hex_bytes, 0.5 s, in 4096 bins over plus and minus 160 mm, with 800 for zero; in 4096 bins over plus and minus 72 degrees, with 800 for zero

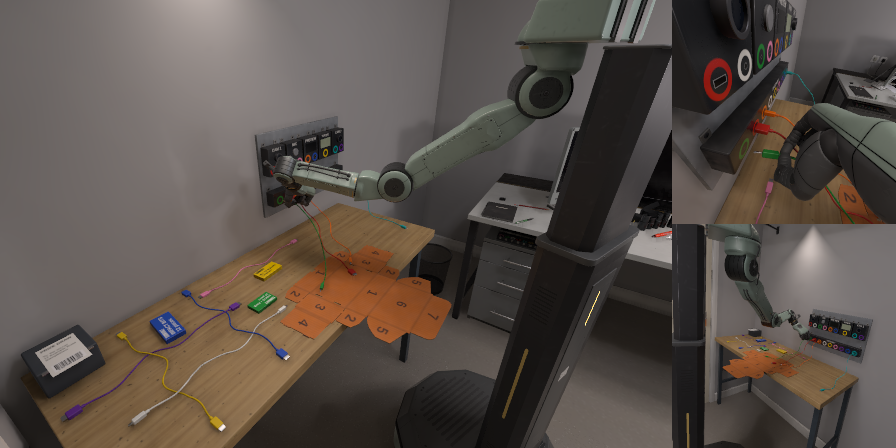R -167 515 1183, -34 89 30, 67 1 75, 0, tips 23 50 128, 25 63 132, 8 55 73, -14 52 65. Base. Camera 689, 0 45 89, 100 0 0

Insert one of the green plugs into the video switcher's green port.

8CE7F1880800800800FF38008008008008008008008008128007FA823800800800
